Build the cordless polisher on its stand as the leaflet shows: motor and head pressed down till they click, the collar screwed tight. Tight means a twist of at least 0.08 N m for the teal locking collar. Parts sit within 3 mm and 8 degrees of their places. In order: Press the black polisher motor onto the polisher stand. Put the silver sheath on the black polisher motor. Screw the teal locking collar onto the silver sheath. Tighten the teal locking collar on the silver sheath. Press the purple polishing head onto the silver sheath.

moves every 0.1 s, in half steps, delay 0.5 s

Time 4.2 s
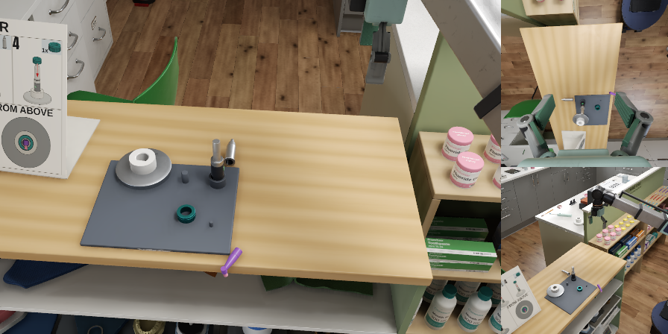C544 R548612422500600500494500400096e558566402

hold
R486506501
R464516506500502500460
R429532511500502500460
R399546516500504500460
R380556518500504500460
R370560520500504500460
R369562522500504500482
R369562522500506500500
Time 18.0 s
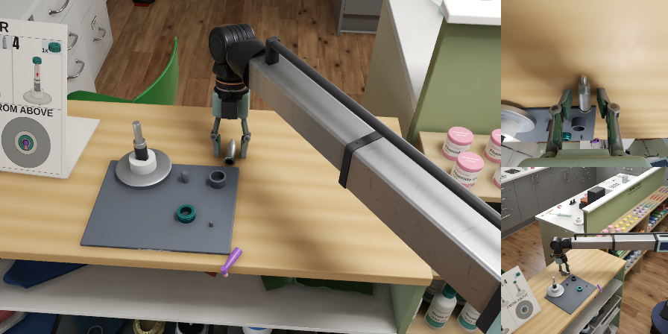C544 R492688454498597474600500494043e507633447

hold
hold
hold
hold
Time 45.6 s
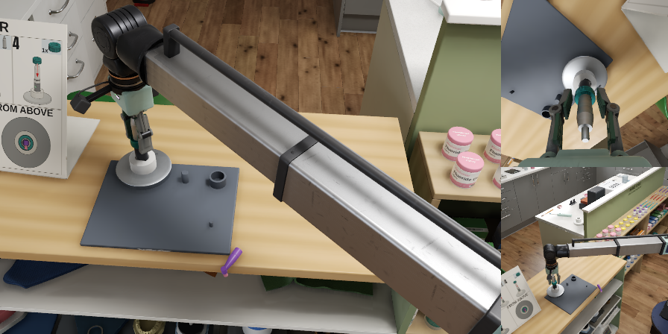C544 R449667439500600500432500573042e467613421

R502500501500346500500
R502500501500346500500
R500500500500346500500
R500500500500346500500
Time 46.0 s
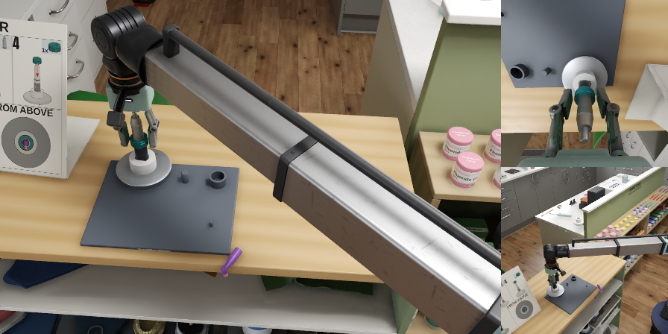C544 R449667439500600500400500493042e467613421

R500500500500344500500
R500500500501344498500
R499500502501344498500
R499500502501346498500
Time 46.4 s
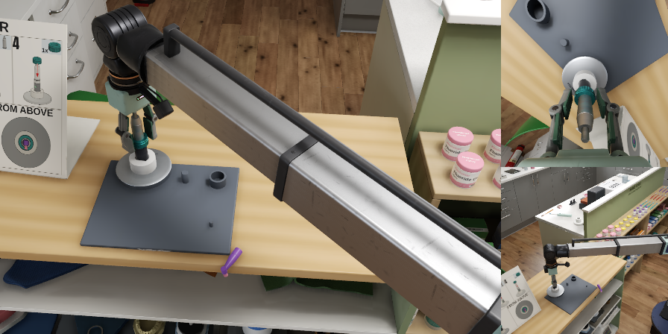C544 R449667439500600500442500418042e467613422

R499500502500346500500
R500500500500346500500
R500500500500346500500
R500500500500346500500
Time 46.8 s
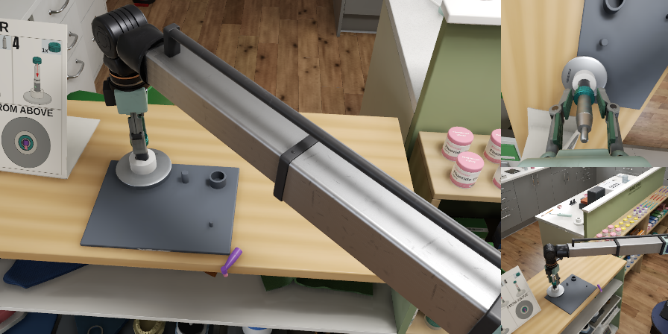C544 R449667439500600500527500404042e467613422

R500500500500352500500
R500500500500384500500
R500500500500424500486
R500500500500462500500
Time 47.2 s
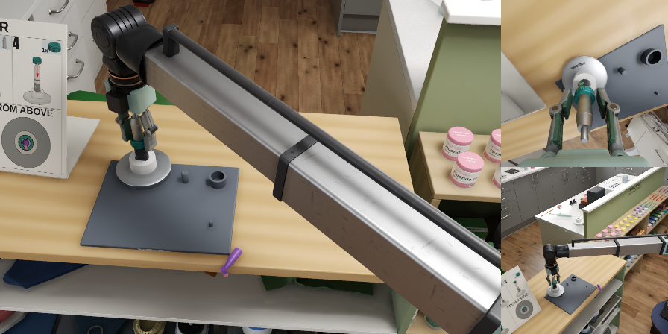C544 R449667439500600500592500460042e467613422

hold
hold
hold
hold
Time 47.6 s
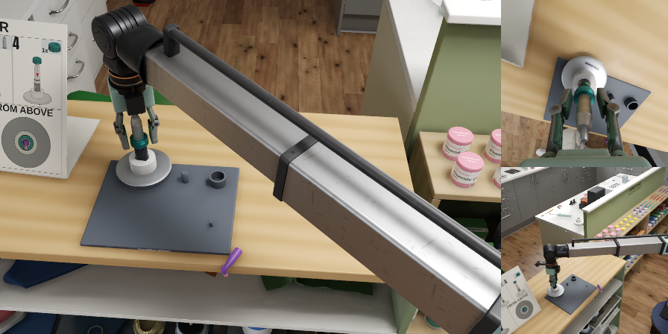C544 R449667439500600500591500541042e467613422

hold
hold
R500502500500550500500
R500502500500600500500
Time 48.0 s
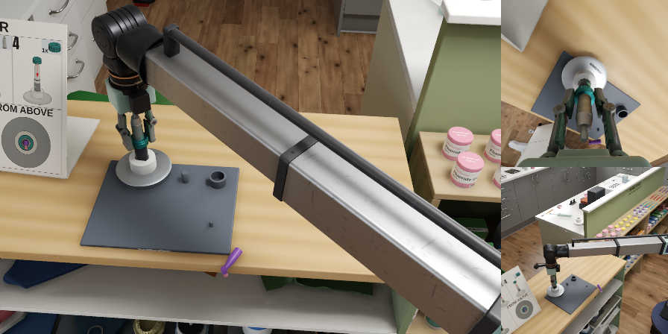C544 R449667439500600500583500556033e467613422

R500502500500638500500
R500502500500650500500
R502502501500654500500
R502502501500654500500
R502502501500654500500
R502502501500654500500
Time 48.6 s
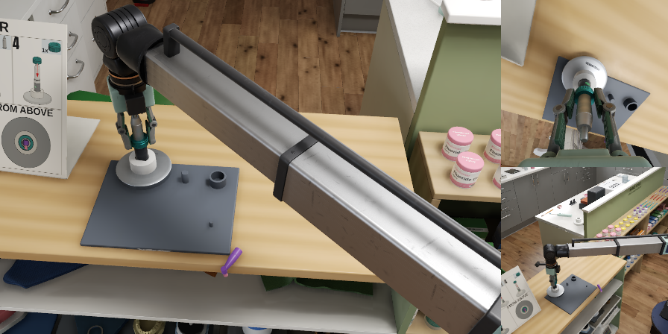C544 R449667439500600500596500526033e467613422

R501502498500656500500
R501502498500656500500
R501502498502656501500
R501502498502654501500
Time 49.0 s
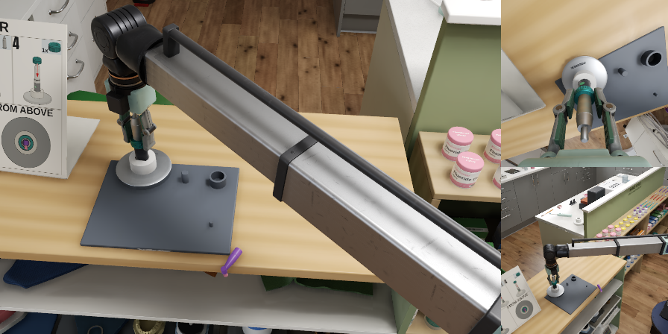C544 R449667439500600500582500443033e467613422

R501502498500654500500
R501502498500654500500
R501502498500656500500
R501502498500656500500
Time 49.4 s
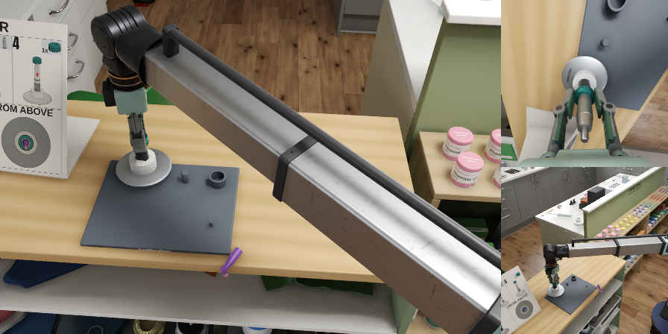C544 R449667439500600500507500400033e467613422

R501502498499656502500
R500502500499654502500
R500502500500654500500
R500500500500654500500
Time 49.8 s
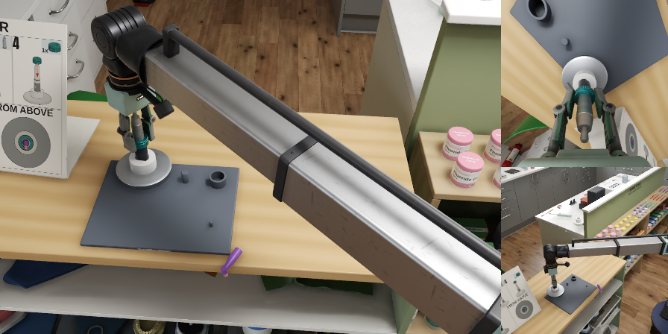C544 R449668439500600500427500431033e467613422

R500500500500654500500
R500500500502654501500
R500500500502656501500
R500500500502656501500
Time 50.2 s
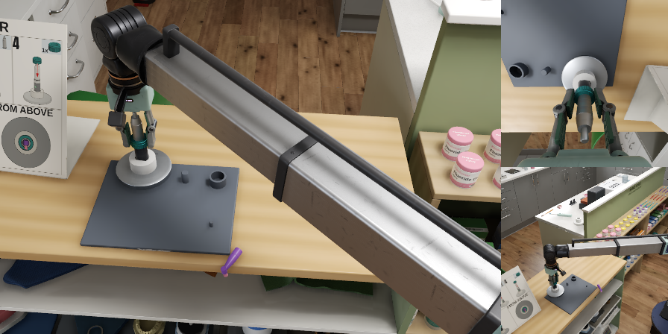C544 R449668439500600500401500513033e467613422

R500500500502656501500
R500500500500648500500
R500500500500614500500
R500500500500574500510
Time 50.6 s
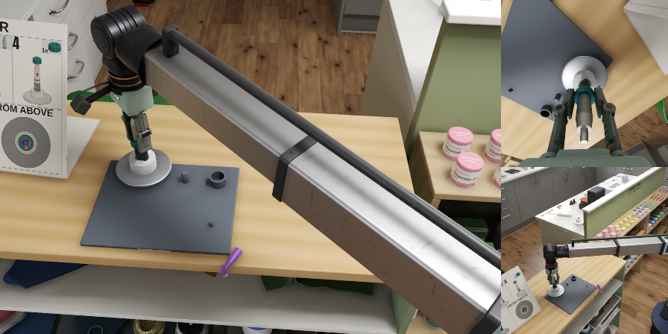C544 R449668439500600500448500585033e467613422

R500500500502538501509
hold
hold
R500500500500500500500
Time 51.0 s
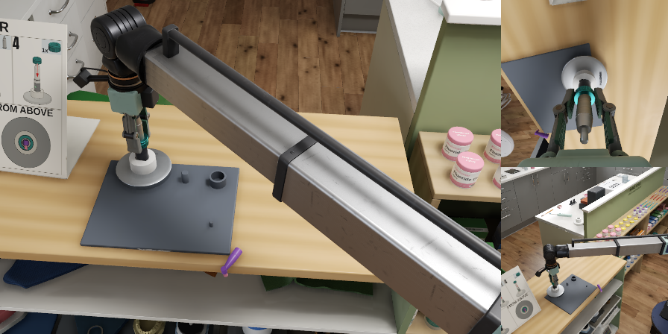C544 R449668439500600500532500595033e467613422

hold
hold
R500500500500456500500
R500500500500414500500
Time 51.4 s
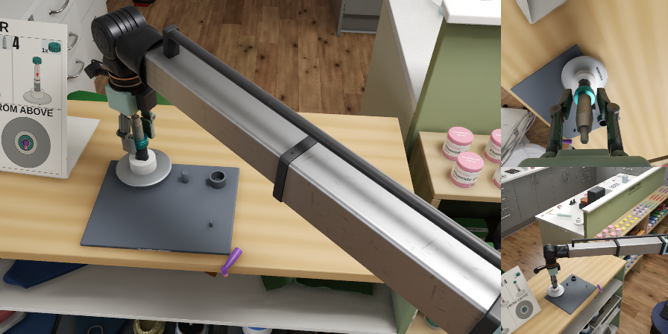C544 R449668439500600501554500584043e467613421

R500500500500380500500
R500500500500370500500
R500500500501368498500
R500498500501366498500
R501498498501366498500
R501498498498366499500
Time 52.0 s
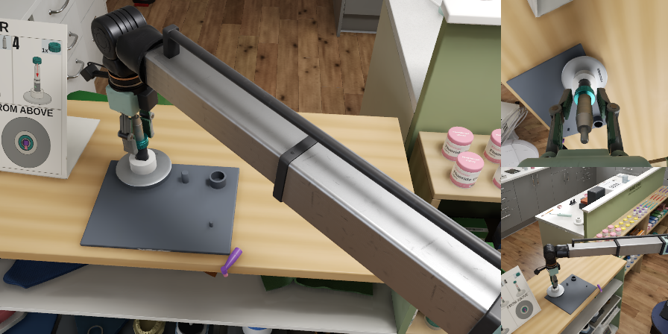C544 R449668439500600501536500593043e467613421

R501500498498366499500
R500500500498366499500
R500500500500366500500
R500500500500372500500
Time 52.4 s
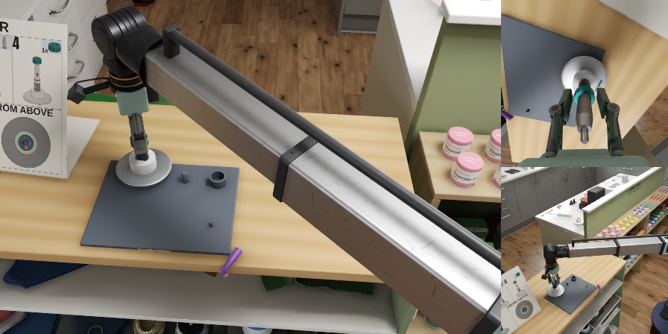C544 R449668439500600501463499593042e467613421

R500500500500400500500
R500500500500434500486
R500500500500466500500
hold
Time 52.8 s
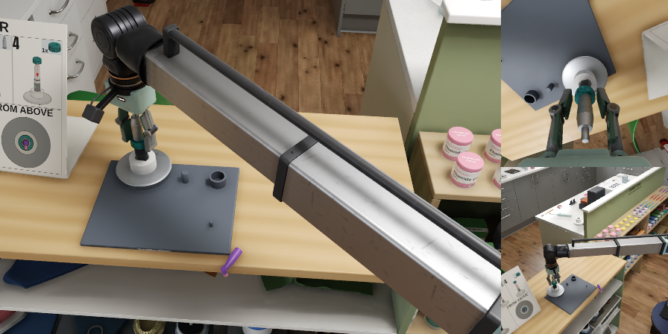C544 R449667439500600500409500541042e467613421

hold
hold
hold
hold
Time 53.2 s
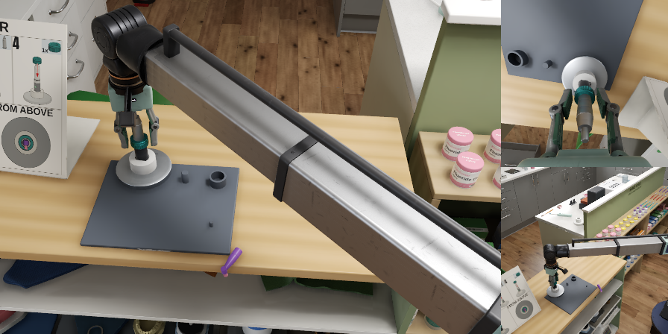C544 R449667439500600500402500480042e467613421

hold
R500500500500534500500
R500502500500566500500
R500504500500592500500
R500506500500600500500
R500506500500602500500
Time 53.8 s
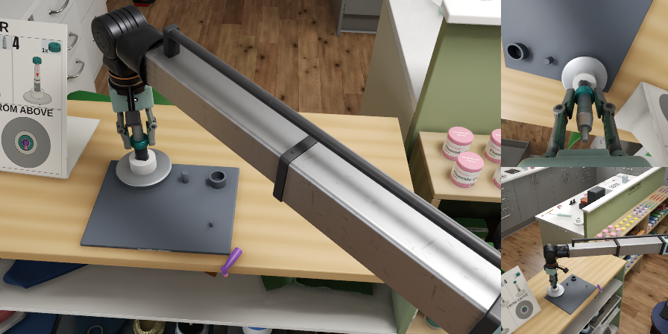C544 R449667439500600500403500474033e467613421

R500506500500604500500
R500506500500604500500
R502506501500604500500
R502506501500602500500
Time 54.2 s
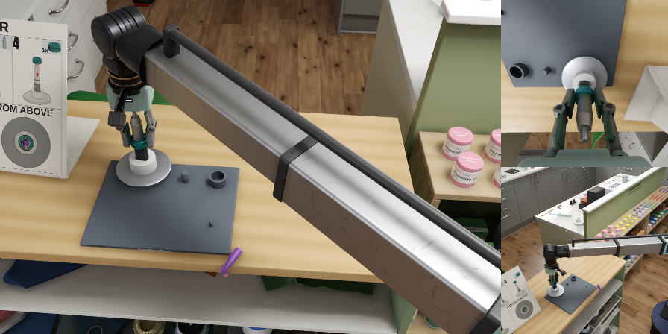C544 R449667439500600500400500510033e467613421

R502506501500602500500
R502506501500602500500
R502506501500602500500
R502506501500588500500
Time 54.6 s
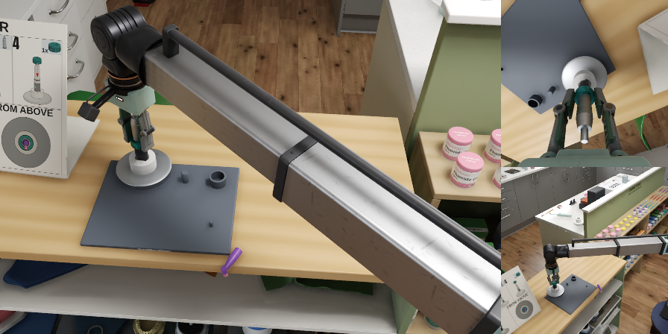C544 R449667439500600500423500564033e467613421

R502506501500572500500
R500504500500544500500
R500504500500524500500
hold
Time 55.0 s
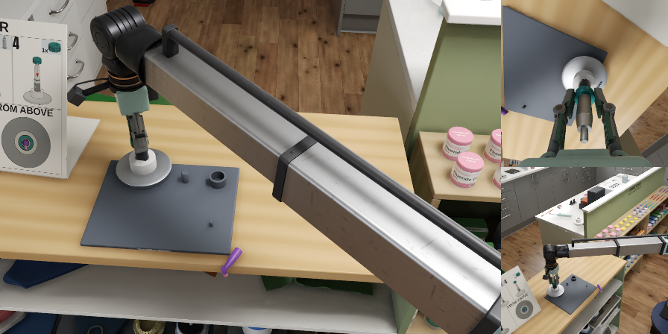C544 R449668439500600500471500596033e466613422

hold
hold
R500502500500498500516
hold
